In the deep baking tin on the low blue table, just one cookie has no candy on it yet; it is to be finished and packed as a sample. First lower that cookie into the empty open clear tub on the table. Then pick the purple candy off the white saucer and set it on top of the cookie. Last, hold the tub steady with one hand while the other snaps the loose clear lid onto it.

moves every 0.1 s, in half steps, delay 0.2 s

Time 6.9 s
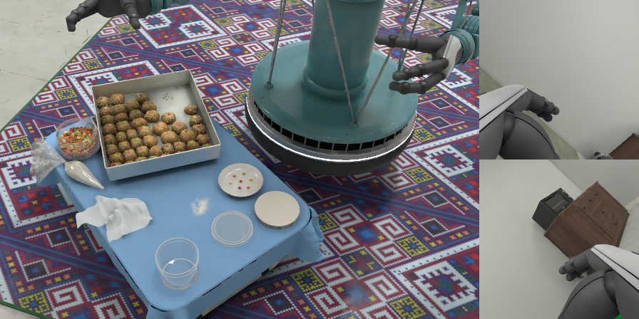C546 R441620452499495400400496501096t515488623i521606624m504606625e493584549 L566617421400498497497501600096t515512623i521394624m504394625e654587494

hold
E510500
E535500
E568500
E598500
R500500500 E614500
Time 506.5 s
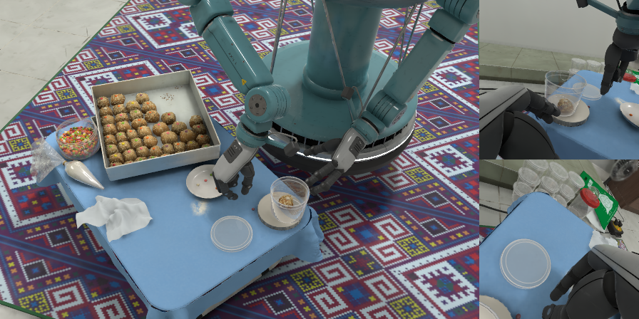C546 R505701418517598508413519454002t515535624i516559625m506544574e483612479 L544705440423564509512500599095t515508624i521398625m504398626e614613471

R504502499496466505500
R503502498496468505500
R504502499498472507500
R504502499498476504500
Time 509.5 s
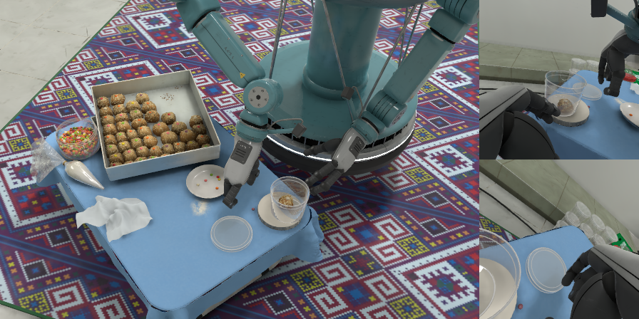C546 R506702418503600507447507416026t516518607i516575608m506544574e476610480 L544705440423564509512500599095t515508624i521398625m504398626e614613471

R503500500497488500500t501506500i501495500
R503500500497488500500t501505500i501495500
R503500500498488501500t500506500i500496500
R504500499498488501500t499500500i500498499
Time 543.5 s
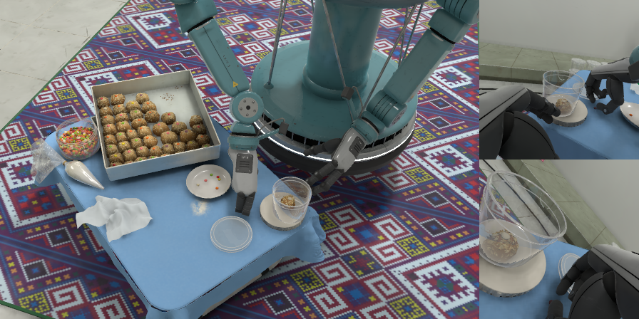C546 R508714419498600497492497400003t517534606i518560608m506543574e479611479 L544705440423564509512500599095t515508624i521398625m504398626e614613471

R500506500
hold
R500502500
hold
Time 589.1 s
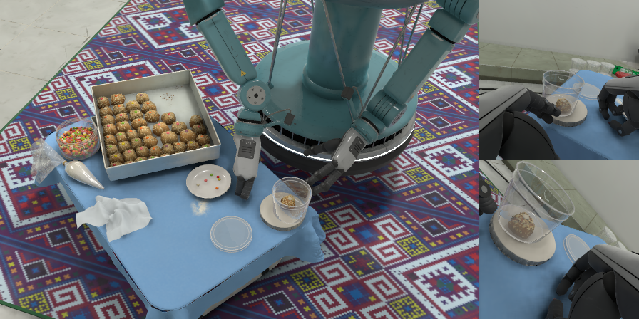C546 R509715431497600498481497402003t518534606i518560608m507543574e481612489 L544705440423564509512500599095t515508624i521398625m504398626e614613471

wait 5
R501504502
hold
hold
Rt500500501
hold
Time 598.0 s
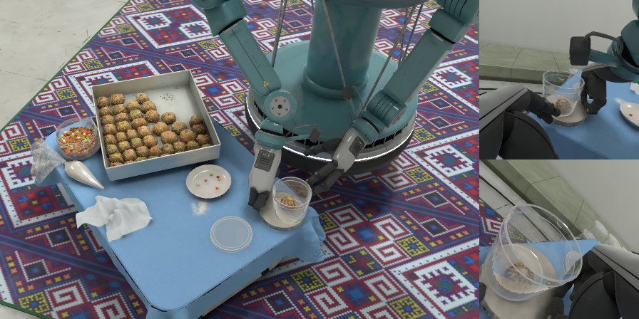C546 R517712420497600499461498408000t518537606i519553608m507543569e492614481 L544705440423564509512500599095t515508624i521398625m504398626e614613471

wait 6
Rt500501500i500499499
Rt500501500i500499500
Rt500499500i500501500
Rt500498500i500502500
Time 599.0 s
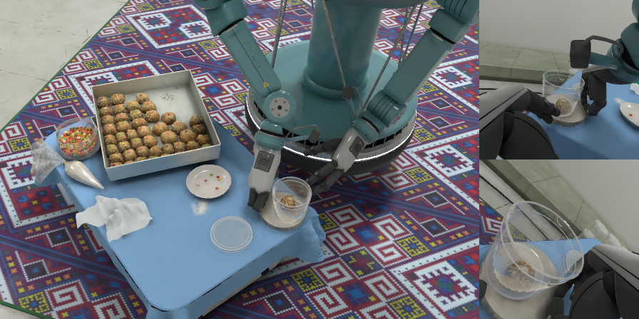C546 R517712420497600499461498408000t518537606i519553608m507543569e492614481 L544705440423564509512500599095t515508624i521398625m504398626e614613471

Rt500497500i500503500
Ri499503500
Rt500499500i499503500
hold
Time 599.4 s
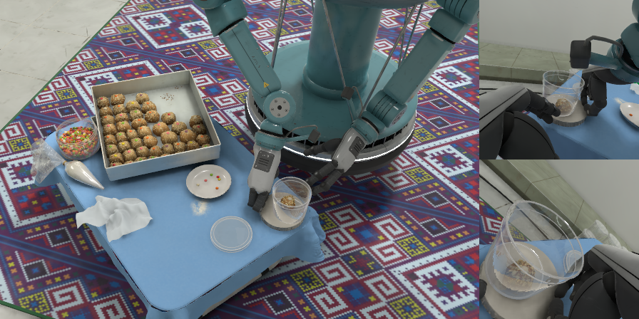C546 R517712420497600499461498408000t518535606i519555607m507543569e492614481 L544705440423564509512500599095t515508624i521398625m504398626e614613471

Ri500501500
hold
hold
hold
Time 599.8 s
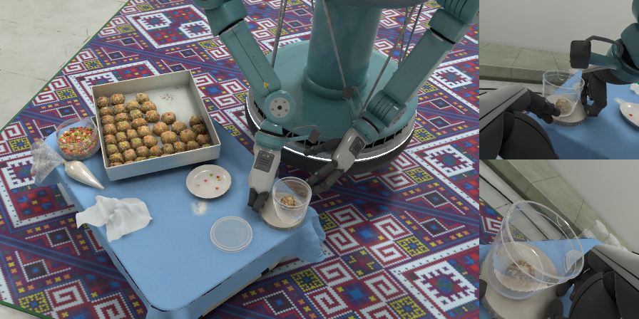C546 R517712420497600499461498408001t518535606i518557607m507543569e492614481 L544705440423564509512500599095t515508624i521398625m504398626e614613471

hold
Ri500502500m500500501
Rm500500502
Rm499500504
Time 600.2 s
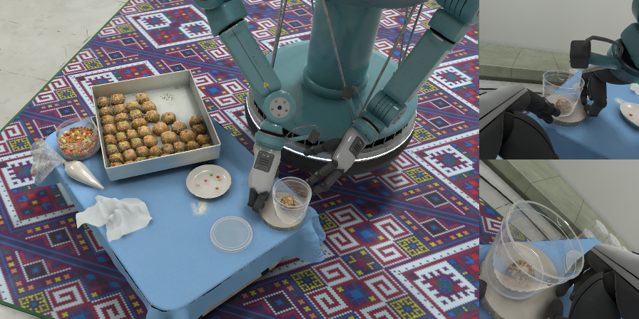C546 R517712420497600499461498408001t518535606i519557607m507543569e492614481 L544705440423564509512500599095t515508624i521398625m504398626e614613471

hold
Rm500500503
hold
Rm500500501
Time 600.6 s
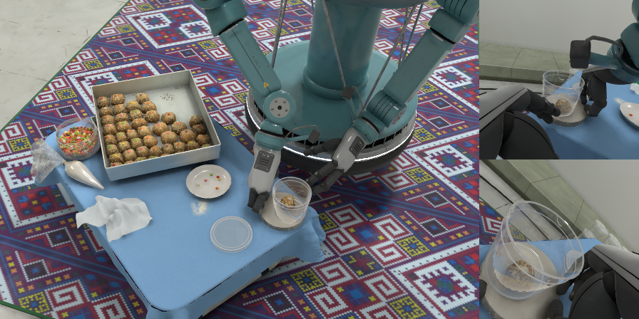C546 R517712420497600499461498408002t518535606i519559608m506543574e492614481 L544705440423564509512500599095t515508624i521398625m504398626e614613471

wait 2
R500500500498502501500
R500498500
R500496500
R500494500
R500492500
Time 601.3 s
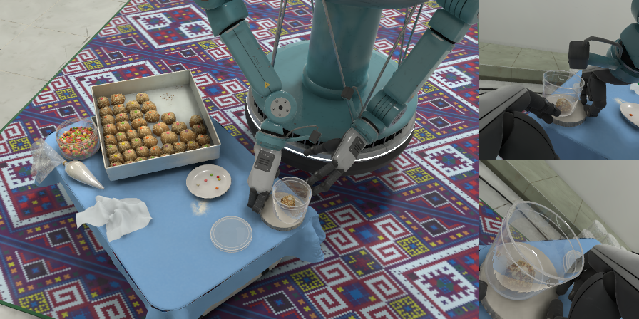C546 R517712420497600498461497408002t518535606i519559608m506543574e492614481 L544705440423564509512500599095t515508624i521398625m504398626e614613471

R500492500
R498490501
R497488502
R492490503
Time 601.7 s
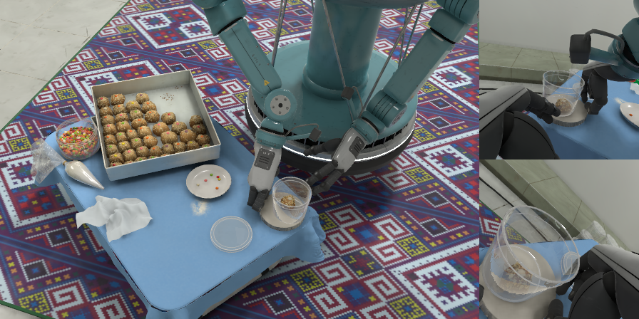C546 R517710420497600498461497408002t518535606i519559608m506543574e490614482 L544705440423564509512500599095t515508624i521398625m504398626e614613471

R492494503
R496496501
hold
hold
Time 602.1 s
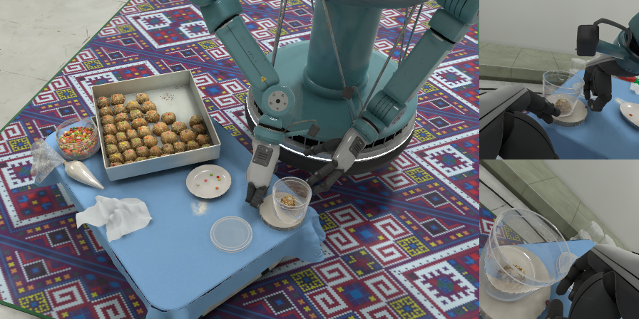C546 R516709420497600498461497408002t518535606i519559608m506543574e488614484 L544705440423564509512500599095t515508624i521398625m504398626e614613471

R500500500
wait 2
R494496502500502500500
R489492505502504499500
R480486510502506496500
R472482513501508494500
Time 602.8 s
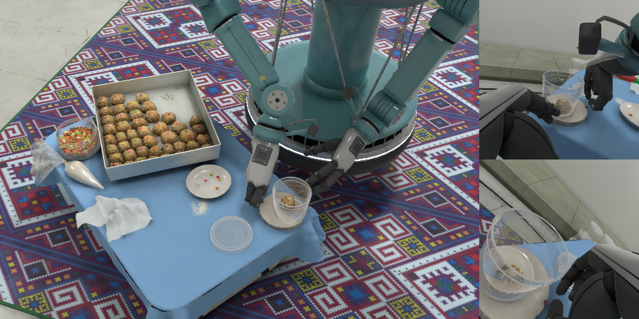C546 R515708420497600498460497409002t518535606i519559608m506543574e487613485 L544705440423564509512500599095t515508624i521398625m504398626e614613471

R469480515502516496500e470494517
R471482511502524499500
R474484509500530500500
R477488509500532500500
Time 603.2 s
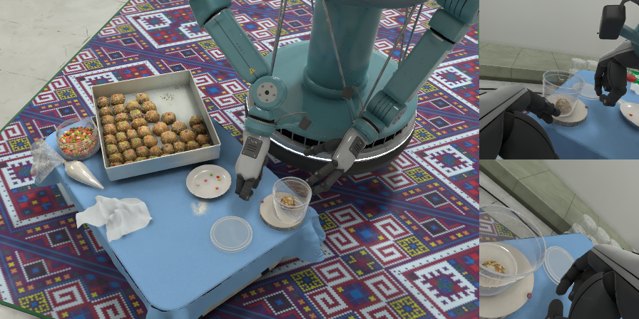C546 R509704423500600500451500413002t518535606i519559608m506543574e481612489 L544705440423564509512500599095t515508624i521398625m504398626e614613471

R481492509500530500500
R486494505500526500500
R492496503500518500500
R497496502500512500500
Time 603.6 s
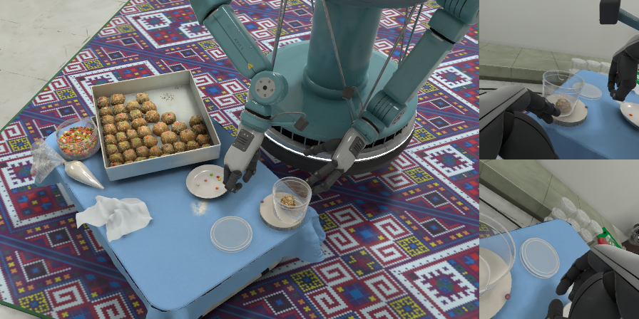C546 R505702425500600500434500425002t518535606i519559608m506543574e483613491 L544705440423564509512500599095t515508624i521398625m504398626e614613471

R497498502
hold
hold
hold
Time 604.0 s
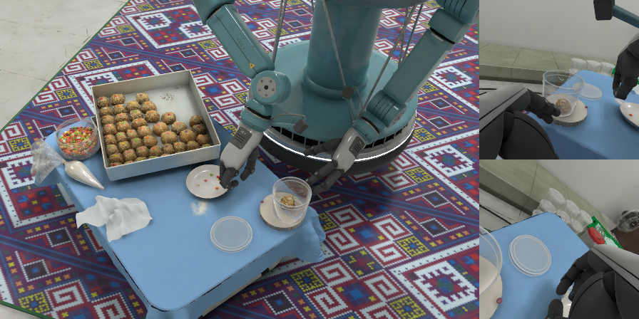C546 R504701425500600500428500431002t518535606i519559608m506543574e484613491 L544705440423564509512500599095t515508624i521398625m504398626e614613471

Rt500499502i499501503
Rt500493508i497510511
Rt500476518i496528518
Rt500462516i497538513
Rt498462509i499534505
Ri501518499
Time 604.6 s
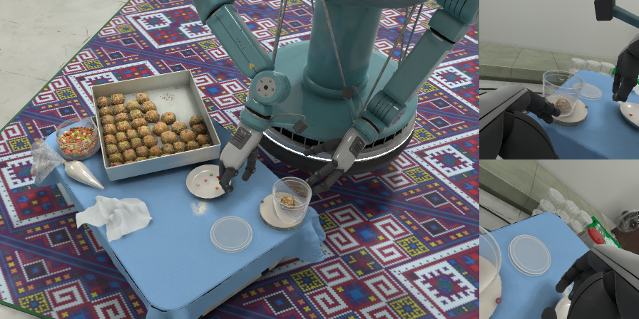C546 R504701425500600500428500430035t518514623i514585625m506543574e484613491 L544705440423564509512500599095t515508624i521398625m504398626e614613471

Rt498488498i501509498
hold
hold
hold
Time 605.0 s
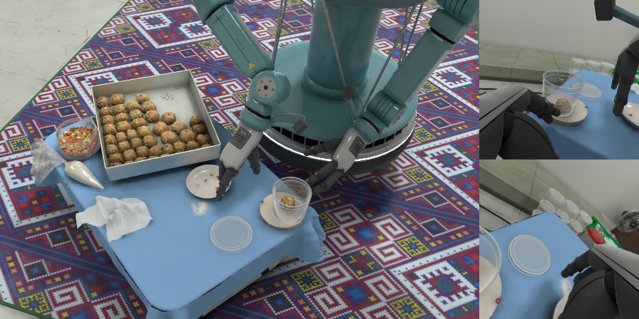C546 R504701425500600500428500430070t515489623i515605624m506543574e484613491 L544705440423564509512500599095t515508624i521398625m504398626e614613471

R500500500500502500500t500508501i500489502
R500500500500506497500t500513501i500484502
R500500500502510496500t500515501i500483502
R497500500502512493500t500512500i500488500
R496500501502516493500t500511500i500489500
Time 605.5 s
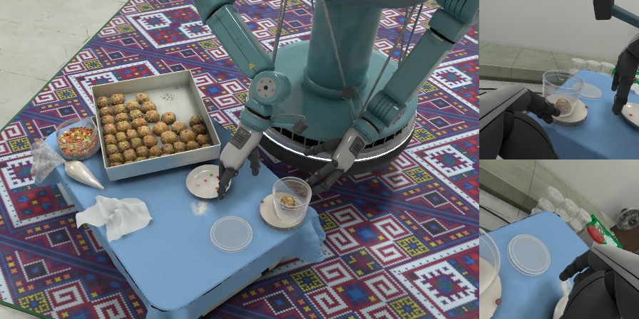C546 R504701425502600501426502433052t516500625i515591626m506543574e484613491 L544705440423564509512500599095t515508624i521398625m504398626e614613471

R496500501503520490500t500513500i500490500
R496500501505524489500t500512500i500488500
R496500501506526488500t500511500i500488500e502500493
R497502502505528486500t500509500i500487500
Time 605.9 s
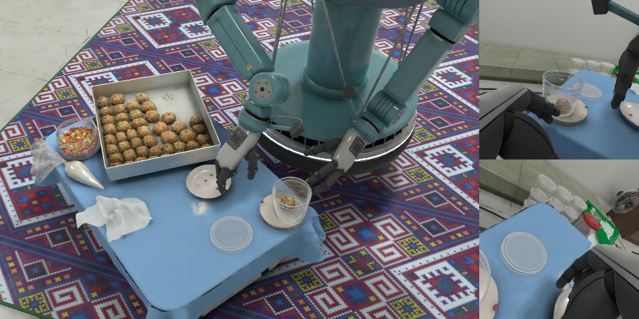C546 R503701426508600502417508445032t515514625i515578626m506543574e485613491 L544705440423564509512500599095t515508624i521398625m504398626e614613471

R496502501505530486500t500509500i500487500
R497502502507532485500t500509500i501488500
R497500500507534482500t500511500i500493500
R499502498507536482500
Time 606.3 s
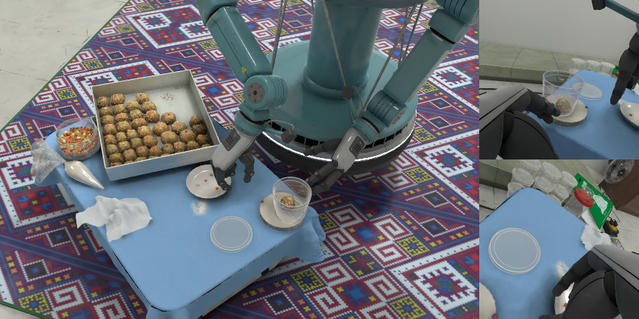C546 R503701426519598503409519464014t515525625i515563626m506543574e487614490 L544705440423564509512500599095t515508624i521398625m504398626e614613471

R500502500505536484500t500509497i501489496m500500499
R500504500507536485500t500501500i500499500m500500501
R504504499507534485500t500502499i501497499m500501500
R506504495505532486500t501511497i502491497m500500498e508500487
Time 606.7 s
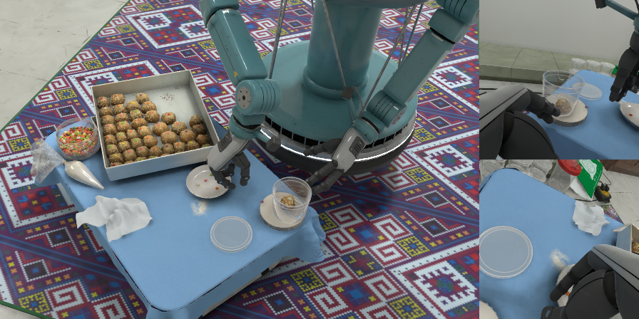C546 R503702426532595501406532490000t516535623i516554624m506543574e490614489 L544705440423564509512500599095t515508624i521398625m504398626e614613471

R508504497502528489500t500500501i500502501m500501500
R509504496500526493500t500502500i500499500m500499500
R512504496498524494500t499496502i498507502m500500502
R512504496499522496500m500500501
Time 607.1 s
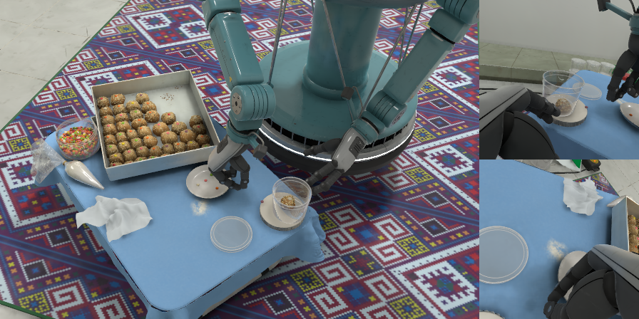C546 R505702425540592495409540511000t515537624i517554625m506544574e492614487 L544705440423564509512500599095t515508624i521398625m504398626e614613471

R510504497499520496500
R512504496499518496500
R510504497499516496500
R508504497499514496500
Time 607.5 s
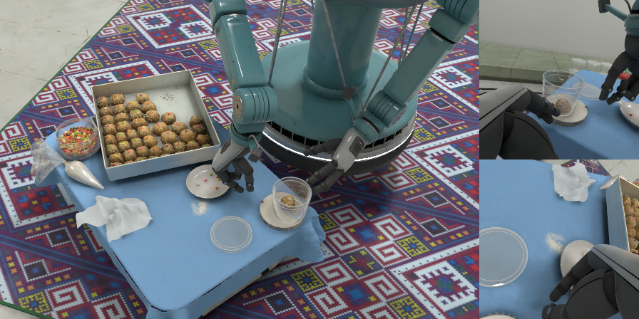C546 R508703424542590488413543525001t515535625i516558625m506544575e495614486 L544705440423564509512500599095t515508624i521398625m504398626e614613471

R508502497499512498500
R506502498499508498500
hold
R500502500500502500500
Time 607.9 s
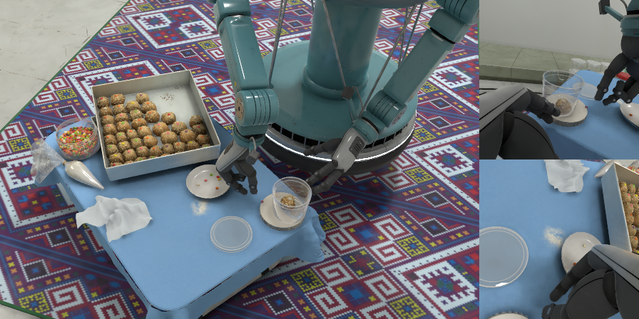C546 R509704423542589484417545532001t515535625i516558625m506544575e497614485 L544705440423564509512500599095t515508624i521398625m504398626e614613471

R500500500
hold
hold
hold
R502502499
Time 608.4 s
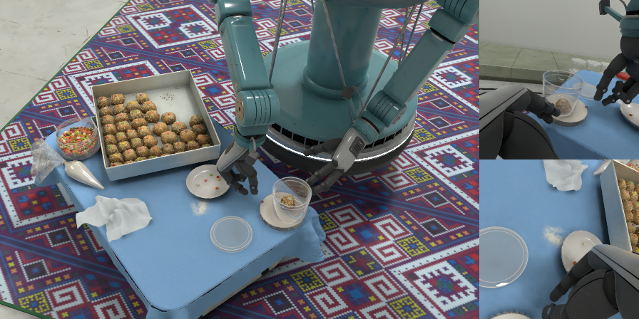C546 R509704423542589483417545532001t515535625i516558625m506544575e497614485 L544705440423564509512500599095t515508624i521398625m504398626e614613471

R506502498
R512504496
R515506494
R517506493
R518506494
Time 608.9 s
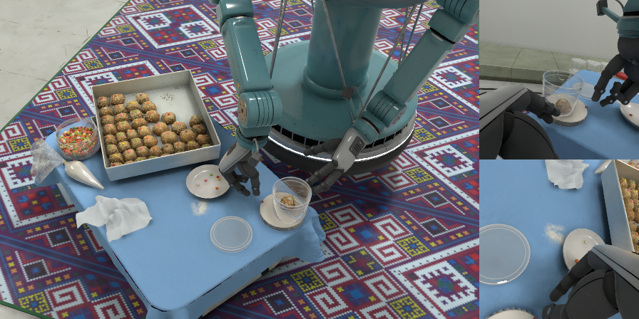C546 R511705422542589483417545532001t515535625i516558625m506544575e499614484 L544705440423564509512500599095t515508624i521398625m504398626e614613471

R516506495502498499500
R515506494
R511504495
R508504497
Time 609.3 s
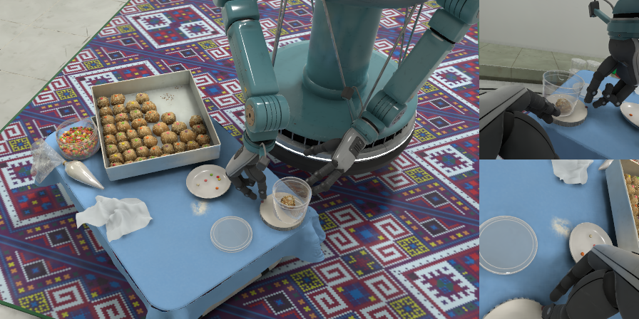C546 R515706421543589484417545532001t515535625i516558625m506544575e501614481 L544705440423564509512500599095t515508624i521398625m504398626e614613471

hold
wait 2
R500502500
R500504500497502500500
R500506500e493500498
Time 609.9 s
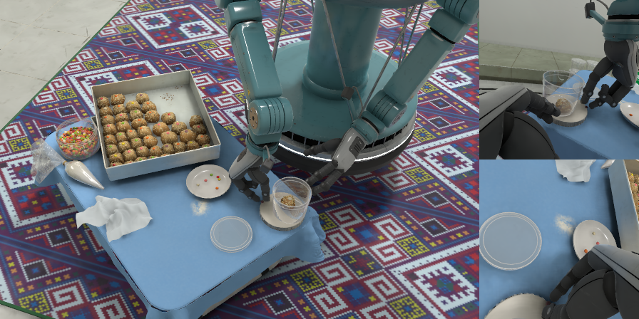C546 R516707421543589484417545532001t515535625i516558625m506544575e502614480 L544705440423564509512500599095t515508624i521398625m504398626e614613471

R501508502e490500493
R502506499e490500490
R502506499e493500490
hold
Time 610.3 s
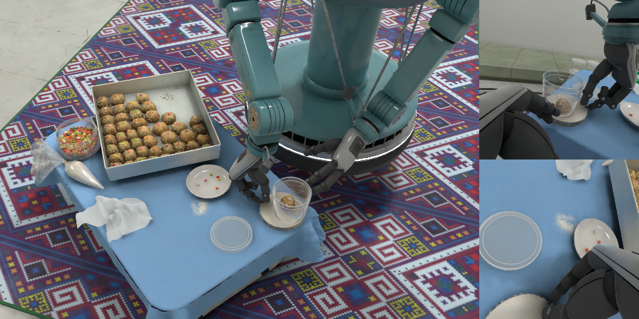C546 R516708421543589483417546532001t515535625i516558625m506544575e501614479 L544705440423564509512500599095t515508624i521398625m504398626e614613471

hold
hold
R500502503
R500504503
hold
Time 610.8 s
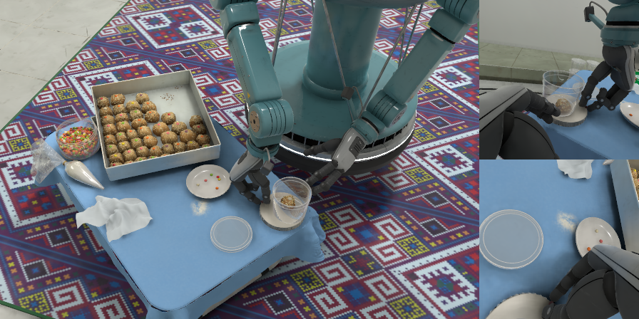C546 R516709421543589483417546532001t515535625i516558625m506544575e500613478 L544705440423564509512500599095t515508624i521398625m504398626e614613471

R502502499
hold
hold
hold
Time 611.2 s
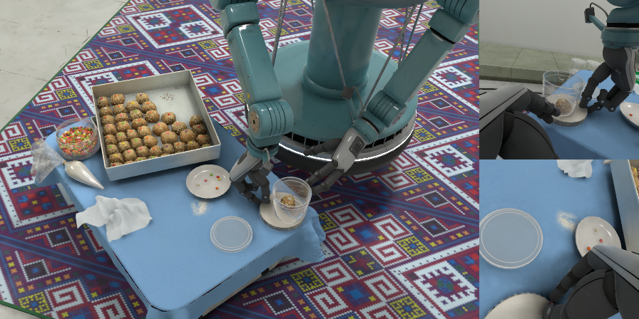C546 R516709421543589483417546532001t515535625i516558625m506544575e500613478 L544705440423564509512500599095t515508624i521398625m504398626e614613471

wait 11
R499500498
hold
hold
hold
hold
hold
hold
hold
hold
hold
R503498500
hold
R500500500
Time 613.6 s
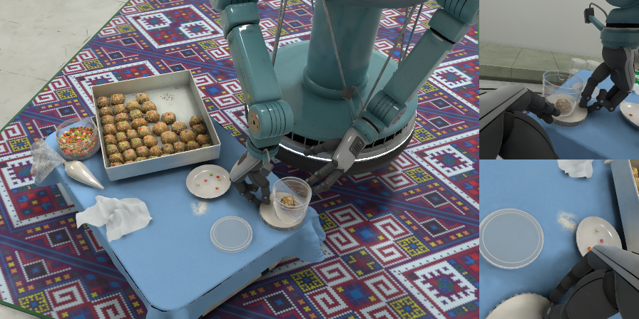C546 R516709421543589483417546532001t515535625i516558625m506544575e500613478 L544705440423564509512500599095t515508624i521398625m504398626e614613471

hold
hold
R500500500
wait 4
R500502500
hold
R500500500
hold
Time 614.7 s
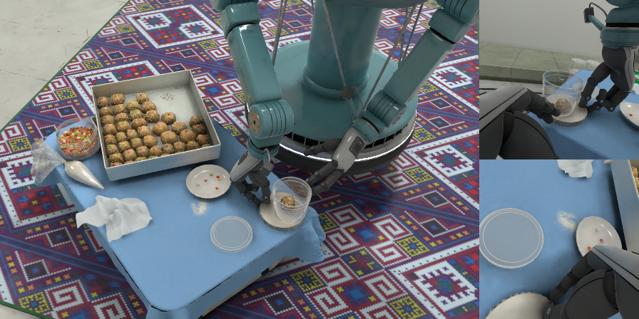C546 R516709421543589483417546532001t515535625i516558625m506544575e500613478 L544705440423564509512500599095t515508624i521398625m504398626e614613471

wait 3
Rt500503499i500498499m500500499
Rm500500498
Ri500499500m500500499
Rm500500499
Rm500500499
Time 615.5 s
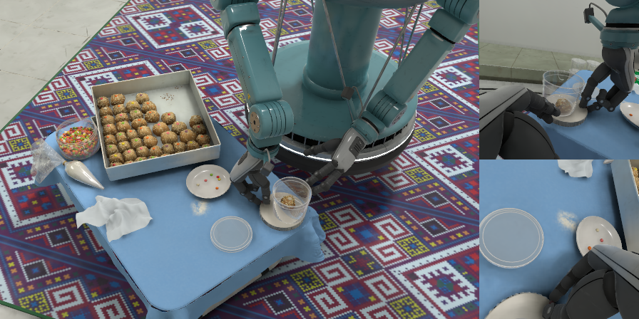C546 R516709421543589483417546532000t515537624i516556625m506544573e500613478 L544705440423564509512500599095t515508624i521398625m504398626e614613471

Ri500499500
Rm500500498
hold
Rt500501500
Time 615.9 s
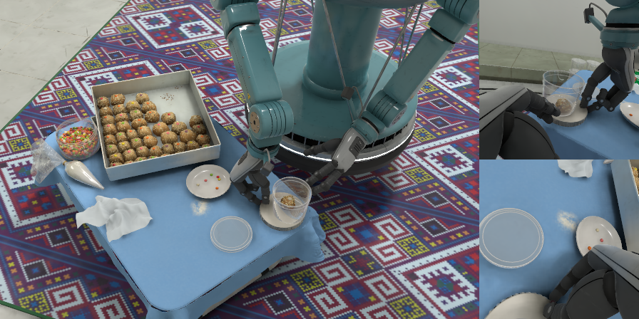C546 R516709421543589483417546532000t515537624i516556625m506544572e500613478 L544705440423564509512500599095t515508624i521398625m504398626e614613471

hold
hold
hold
Rt500502500i500499500
hold
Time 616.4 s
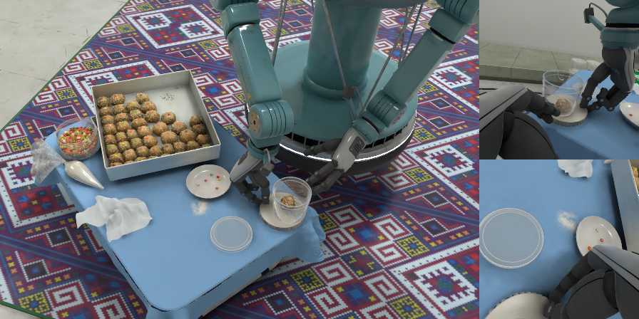C546 R516709421543589483417546532000t515537624i516556625m506544571e500613478 L544705440423564509512500599095t515508624i521398625m504398626e614613471

hold
Ri500498499
hold
hold
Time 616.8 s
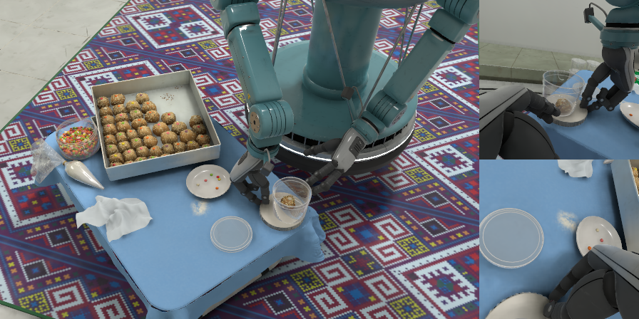C546 R516709421543589483417546532000t515538624i516556626m506544571e500613478 L544705440423564509512500599095t515508624i521398625m504398626e614613471

R500500500501498502500t500502500
R500498500
R500496500t500503499
R498496501
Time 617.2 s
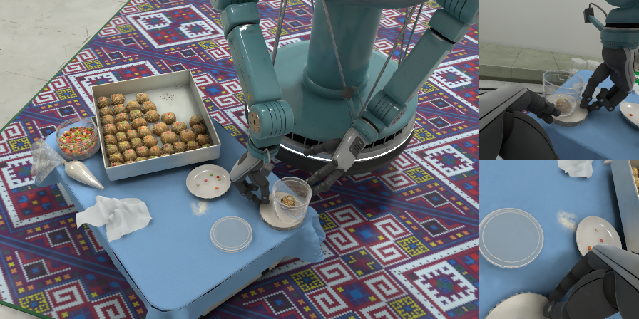C546 R516709421542589484417545532000t515538625i516556625m506544571e500613478 L544705440423564509512500599095t515508624i521398625m504398626e614613471

R498496501502500499500
R498496501
hold
hold
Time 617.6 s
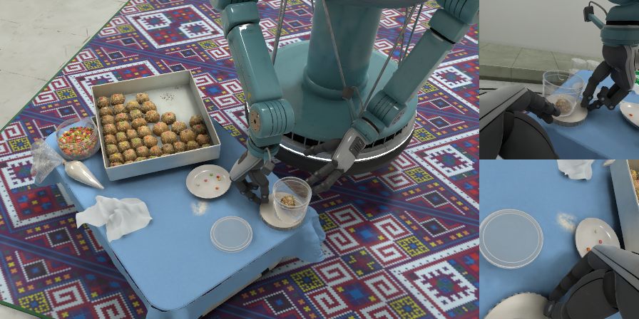C546 R516708421543589484417545532000t515538624i516556625m506544571e500613478 L544705440423564509512500599095t515508624i521398625m504398626e614613471

hold
R497492500500496500500
R496482501500492503500
R492470503500484503500
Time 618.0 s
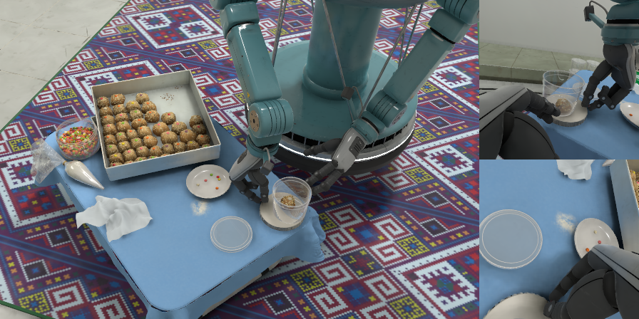C546 R516708421543589485416545531000t515539624i516556625m506544571e500614479 L544705440423564510512500599095t515508624i521398625m504398626e614613471

R488462504500478503500
R487458502501474502500
R490458503501470502500
R493464500500466503500
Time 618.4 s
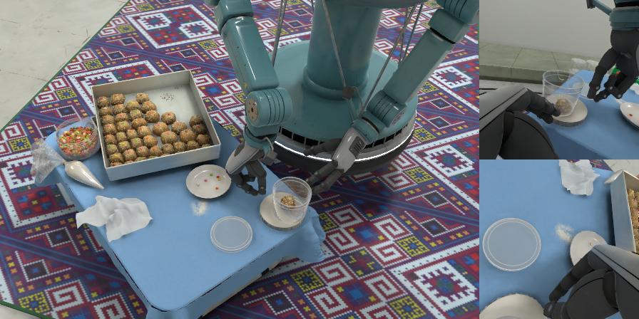C546 R514700422543590491412544519000t515539624i516556625m506544571e495614484 L544705440423564509512500599095t515508624i521398625m504398626e614613471

R497472500500466503500e469498505
R502478499500468503500
R500480497498468504500
R502480496499468506500
